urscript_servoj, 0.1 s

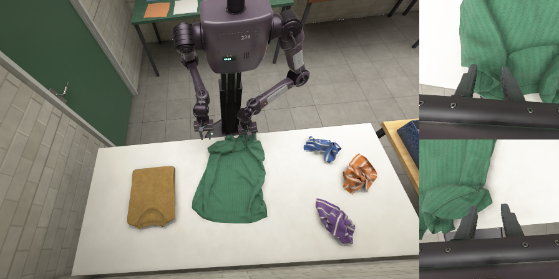R joints -36 5 -12 125 21 -70 -8, 327 -194 962, 31 0 -95, -2 -100 0, 36. L joints 6 27 -67 101 14 -84 52, 324 80 888, 24 21 -95, -1 -98 -22, 36. Torso joints 943. Base. Camera 880 -112 2014, -45 -5 -89, 6 99 -9
servoj([-0.6306, 0.0833, -0.2129, 2.1827, 0.3743, -1.2186, -0.1457]) # right
rq_move(172) # right
servoj([0.1104, 0.4681, -1.1722, 1.7623, 0.2439, -1.4734, 0.9115]) # left
rq_move(171) # left
set_torso([0.943])
set_base([0.000, 0.000, 0.0000])

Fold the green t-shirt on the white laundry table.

servoj([-0.6290, 0.0833, -0.2127, 2.1818, 0.3744, -1.2199, -0.1457]) # right
servoj([-0.0198, 0.5506, -1.0115, 1.9107, 0.2152, -1.4181, 0.8433]) # left
set_base([0.000, 0.000, 0.0001])
